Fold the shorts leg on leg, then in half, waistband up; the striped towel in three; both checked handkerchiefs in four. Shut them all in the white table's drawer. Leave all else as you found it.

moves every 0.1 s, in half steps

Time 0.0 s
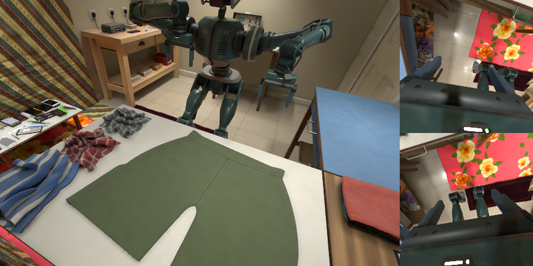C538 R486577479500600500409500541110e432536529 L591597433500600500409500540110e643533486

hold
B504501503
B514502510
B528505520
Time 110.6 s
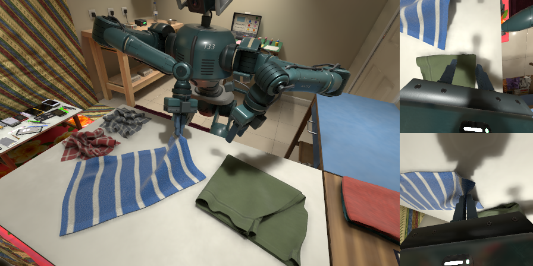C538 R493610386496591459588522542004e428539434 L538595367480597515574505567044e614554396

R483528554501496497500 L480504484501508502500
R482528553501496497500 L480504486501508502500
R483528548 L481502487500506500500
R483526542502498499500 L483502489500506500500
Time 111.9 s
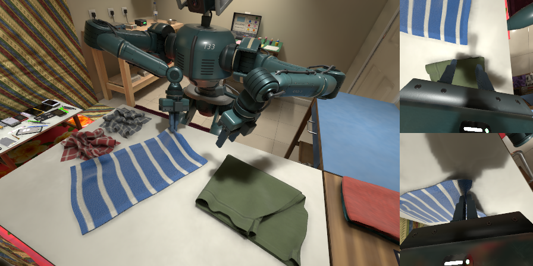C538 R487620403499592461587520545004e418543438 L531596362481597518579505561044e607554390

L497504503
L493508504
L487514511498496501500
L480520515497494499500
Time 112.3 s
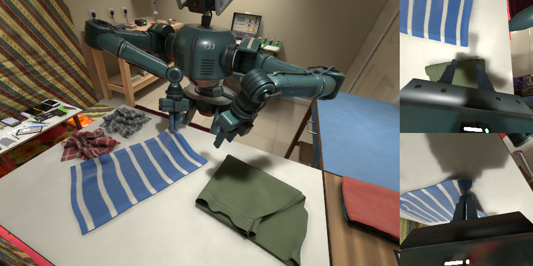C538 R487620403499592461587520545004e418543438 L530598363480597517579505562044e607554390

L473530520497492499500
L466536524497492499497
L466540524497490497500
L466542524497490497500e482502489
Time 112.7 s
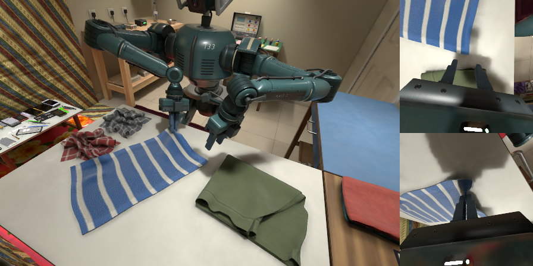C538 R487620403499592461587520545004e418543438 L523606369481597513574505567041e604556389

L470542523497488499500
L472540522496488499500
L477542518495490497500
L478542516497492497500
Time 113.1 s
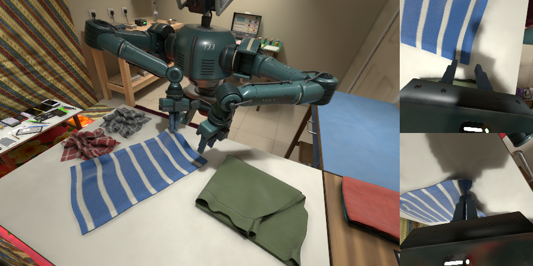C538 R487620403499592461587520545004e418543438 L518613373481598509569507572041e601558387

L480544515497494499500
L484544514497496499500
L487542511499496498500
L490538508
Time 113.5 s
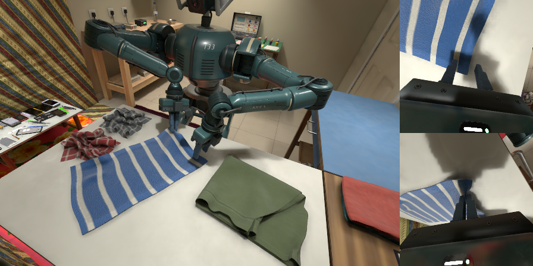C538 R487620403499592461587520545004e418543438 L514622375482598507567507574041e598561385

L495532504
L499524503497500499500
L500518500
L500512500500500500500
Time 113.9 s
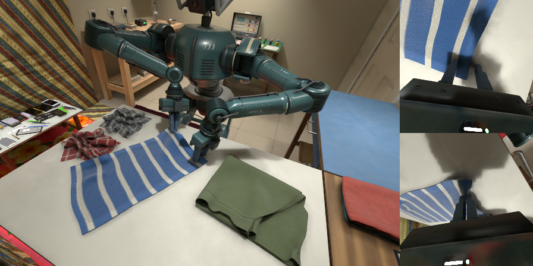C538 R487620403499592461587520545004e418543438 L513628376483598506566507574041e597563384

L499506498
hold
hold
L499506498500500500496
L497506497
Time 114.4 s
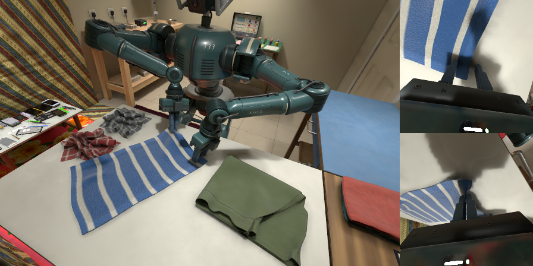C538 R487620403499592461587520545004e418543438 L513628376483598507566506574040e597563384

L496506495
L496506493499500503496
L494506494497500503500
L496506493497498503496
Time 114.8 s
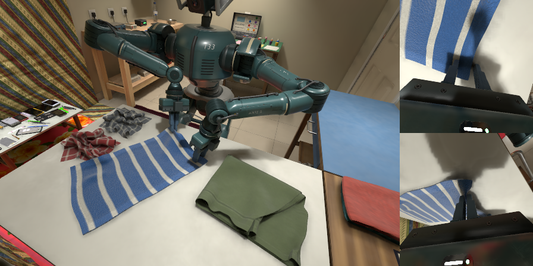C538 R487620403499592461587520545004e418543438 L513628376483598506567507574035e596563384

L493506492
L496506493497500503496
L493506492e497496499
L496506493497500503496
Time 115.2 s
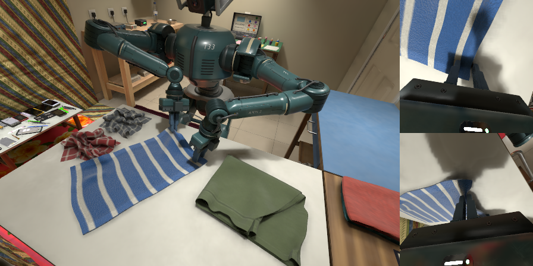C538 R487620403499592461587520545004e418543438 L512628375482598505566509574029e596563384

L493506492495498504500
L496506495496498506496
L493506492494498506500
L494506494494498506496
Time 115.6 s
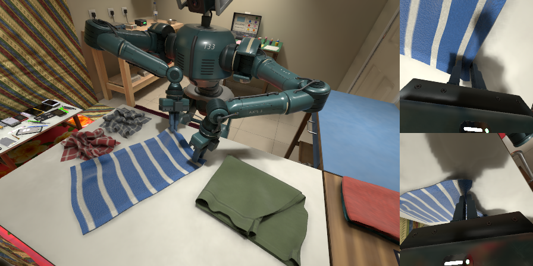C538 R487620403499592461587520545004e418543438 L512628374479598502565512575022e597563384

hold
L497508497497500503496
hold
L497508497499500503496
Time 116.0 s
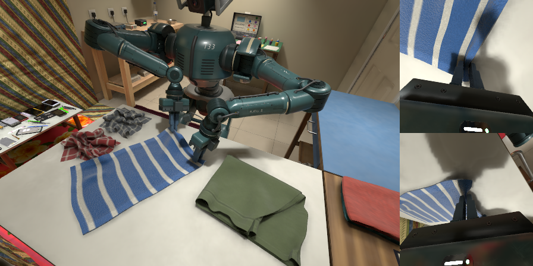C538 R487620403499592461587520545004e418543438 L511628374478597500565515575015e597563385

hold
L499506496501500502497
hold
L499506498500500500497
